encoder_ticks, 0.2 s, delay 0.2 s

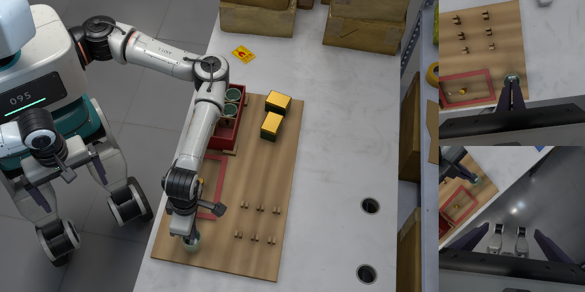R joints 118 11 -93 95 -62 90 -96, 373 17 261, 0 0 -100, 0 -100 0, 128. L joints 89 39 -90 85 -91 89 93, 527 223 92, 0 0 -100, 75 -67 0, 5. Torso joints 300. Base. Camera 1016 66 1272, -48 25 -84, 50 87 -3
3396,2171,990,3131,1343,3071,952,128,3055,2497,1022,3013,1014,3057,3112,5,300,0,0,2048

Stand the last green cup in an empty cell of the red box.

3396,2171,990,3131,1343,3071,952,128,3011,2491,1007,3003,983,3010,3110,7,300,0,0,2048
